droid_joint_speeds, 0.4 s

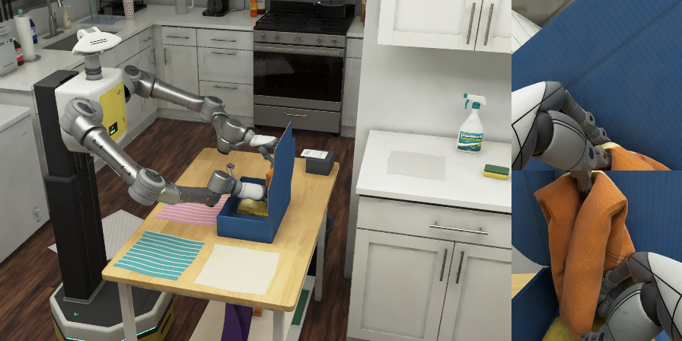R joints 57 35 -85 82 -9 -35 144, 758 -6 55, 29 63 -72, 95 -25 17, 27, tips 15 29 134, 25 72 135, 7 73 135, -11 73 131. L joints 65 26 -69 86 2 -67 83, 811 -9 217, 52 -2 -86, -86 5 -52, 0, tips 17 -40 136, 26 -55 136, 7 -57 137, -11 -51 132. Torso joints 740. Base. Camera 1158 -2076 1245, -19 87 -45, 98 21 0

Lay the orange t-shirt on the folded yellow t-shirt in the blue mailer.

[0.00, 0.00, 0.00, 0.00, 0.00, 0.00, 0.00, 0.82, 0.003, 0.010, 0.000, 0.000, -0.013, 0.000, 0.000, -0.010, 0.000, 0.000, -0.011, 0.000, 0.00, 0.00, 0.00, 0.00, 0.00, 0.00, 0.00, 1.00, 0.000, 0.000, 0.000, 0.000, 0.000, 0.000, 0.000, 0.000, 0.000, 0.000, 0.000, 0.000, 0.000, 0.000, 0.000, 0.000]
